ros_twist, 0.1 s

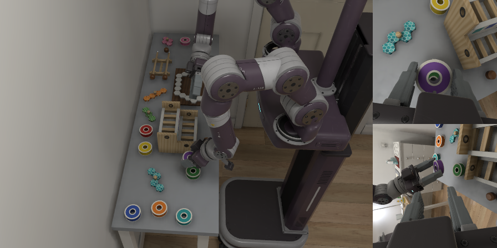R 374 -28 234, 10 87 -48, 25 -49 -84, 40. L 381 174 116, 50 -35 -79, -52 -85 5, 54. Base. Camera 351 891 1106, 4 -66 -75, -100 -6 0

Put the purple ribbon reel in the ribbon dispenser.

right_twist: {linear: {x: 0.000, y: 0.000, z: 0.000}, angular: {x: 0.00, y: 0.00, z: 0.00}}
right_gripper: {position: 0.040}
left_twist: {linear: {x: -0.003, y: -0.132, z: 0.080}, angular: {x: -0.20, y: -0.28, z: -0.59}}
left_gripper: {position: 0.044}
cmd_vel: {linear: {x: 0.000, y: 0.000}, angular: {z: 0.00}}
